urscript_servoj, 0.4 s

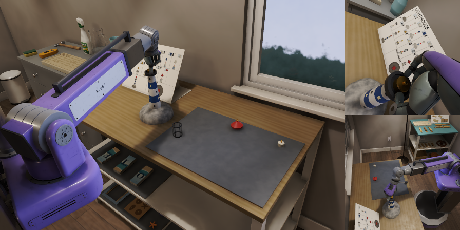R joints -26 97 89 21 -67 -37, 599 354 1047, 1 -1 -100, 49 87 -1, 17, tips 16 22 105, 17 73 105, 7 36 84, -8 30 75, -18 32 66. Torso joints 676. Camera 23 -703 1565, 45 71 -54, 81 -58 -9
servoj([-0.4622, 1.7003, 0.089, 0.3595, -1.1671, -0.6479])
rq_move(208)
set_thumb([0.016, 0.022, 0.105])
set_index([0.017, 0.073, 0.105])
set_middle([0.007, 0.036, 0.084])
set_ring([-0.008, 0.030, 0.075])
set_little([-0.018, 0.032, 0.066])
set_torso([0.676])

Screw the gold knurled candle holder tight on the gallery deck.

servoj([-0.4121, 1.6909, 0.130, 0.5699, -1.3859, -1.1057])
set_index([0.016, 0.073, 0.105])
set_middle([0.007, 0.036, 0.087])
set_ring([-0.008, 0.031, 0.078])
set_little([-0.018, 0.032, 0.070])
